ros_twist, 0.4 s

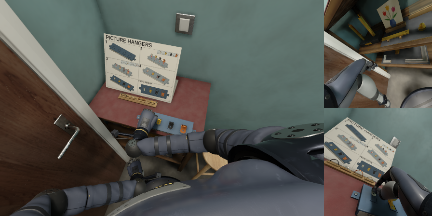R 484 -93 900, 57 -31 -76, 54 -56 63, 0, tips 15 43 124, 17 53 125, 6 45 63, -10 43 56, -22 42 51. L 291 45 641, 0 0 -100, -100 0 0, 96, tips 15 12 123, 21 -106 124, 4 -106 125, -13 -107 122, -28 -104 102. Base. Head -22 57. Camera 115 -26 1535, 50 -20 -84, -37 -93 0

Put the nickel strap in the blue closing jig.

right_twist: {linear: {x: -0.012, y: 0.009, z: -0.006}, angular: {x: 0.00, y: 0.00, z: 0.00}}
right_gripper: {position: 0.000}
right_thumb: {thumb_x: 0.000, thumb_y: 0.000, thumb_z: 0.000}
right_index: {index_x: 0.000, index_y: 0.000, index_z: 0.000}
right_middle: {middle_x: 0.000, middle_y: 0.000, middle_z: 0.000}
right_ring: {ring_x: 0.000, ring_y: 0.000, ring_z: 0.000}
right_little: {little_x: 0.000, little_y: 0.000, little_z: 0.000}
left_twist: {linear: {x: 0.000, y: 0.000, z: 0.000}, angular: {x: 0.00, y: 0.00, z: 0.00}}
left_gripper: {position: 0.096}
left_thumb: {thumb_x: 0.000, thumb_y: 0.000, thumb_z: 0.000}
left_index: {index_x: 0.000, index_y: 0.000, index_z: 0.000}
left_middle: {middle_x: 0.000, middle_y: 0.000, middle_z: 0.000}
left_ring: {ring_x: 0.000, ring_y: 0.000, ring_z: 0.000}
left_little: {little_x: 0.000, little_y: 0.000, little_z: 0.000}
cmd_vel: {linear: {x: 0.000, y: 0.000}, angular: {z: 0.000}}
head: {pan: 0.00, tilt: 0.00}
